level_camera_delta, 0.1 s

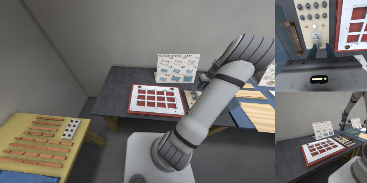R 516 557 494, 0 100 0, -100 0 8, 31. Base. Camera 738, 0 78 63, 100 0 0

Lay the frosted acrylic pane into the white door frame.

R553480501500500499500 B500500500
